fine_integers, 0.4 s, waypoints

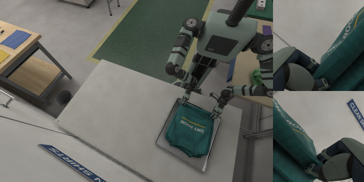R 416 -46 866, 62 -3 -79, 79 -3 62, 1, tips 19 31 105, 18 46 107, 2 42 106, -11 39 102. L 430 169 869, 61 -8 -79, -78 9 -61, 4, tips 10 -26 104, 18 -42 105, 2 -42 107, -11 -41 103. Base. Camera 896 -154 1859, -38 -26 -89, -44 89 -8
41617,-4645,86572,18681,17937,6152,97,1863,3083,10533,1794,4636,10669,199,4243,10636,-1073,3883,10226,43000,16947,86879,-17467,19600,-6816,377,1032,-2559,10441,1818,-4150,10531,231,-4243,10662,-1132,-4106,10282,0,0,0

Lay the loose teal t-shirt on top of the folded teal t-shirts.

41536,-4698,86419,18715,17967,6104,1728,1261,1991,10429,1810,5998,10584,225,6229,10643,-1182,5799,10355,42877,16948,86695,-17405,19697,-6850,1803,1235,-1857,10453,1801,-5793,10643,280,-6198,10758,-1141,-5901,10294,-3,-10,-1
